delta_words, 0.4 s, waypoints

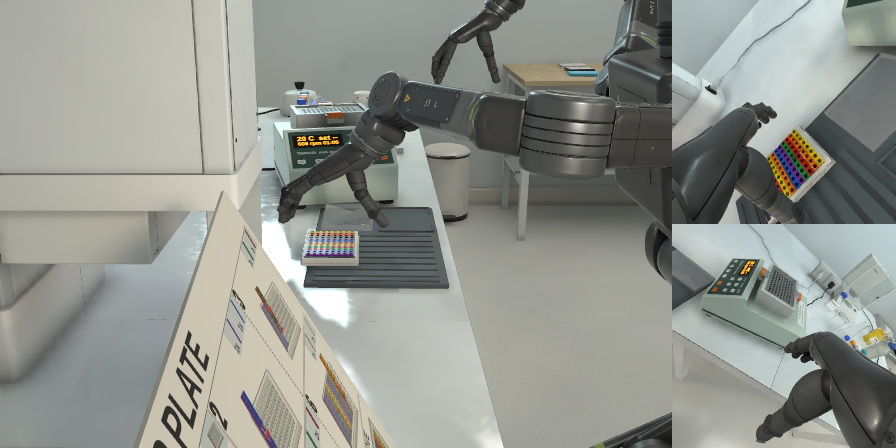R 265 221 1630, 0 100 0, -100 0 4, 96, tips 15 -12 123, 21 106 124, 4 106 125, -13 107 122, -28 104 102. L -5 381 1171, 0 100 0, 96 0 -29, 96, tips 15 30 112, 21 -124 113, 4 -125 113, -12 -124 111, -29 -119 90. Base. Camera 1280, 0 31 95, 100 1 0

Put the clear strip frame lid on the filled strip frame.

R right 0 tipaway 0t500500500 L right 12 up 1 away 40 cw 17t500500501i500502501m500502501r500500500l500500501 B500500500
